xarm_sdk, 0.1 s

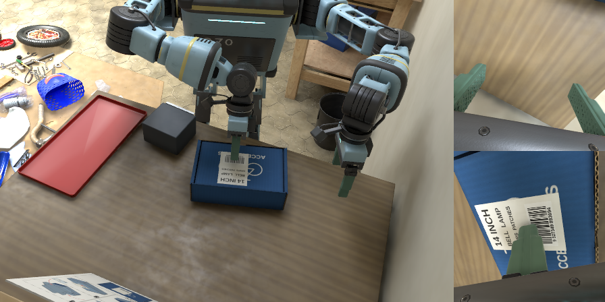R 559 9 99, 34 -2 -94, -94 6 -34, 0. L 658 260 154, 12 0 -99, -99 6 -12, 100. Base. Camera 1291 -37 906, -68 2 -73, -2 100 5
right.set_servo_cartesian([559.1, 9.1, 99.4, -159.8, -0.1, -93.7])
right.set_gripper_position(0)
left.set_servo_cartesian([657.8, 260.5, 153.5, -173.0, 0.2, -93.4])
left.set_gripper_position(775)
base.move(0.0, 0.0, 0.0)

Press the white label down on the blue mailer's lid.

right.set_servo_cartesian([581.0, 7.5, 91.4, -159.8, -0.1, -93.7])
left.set_servo_cartesian([657.8, 260.2, 153.8, -173.0, 0.2, -93.4])
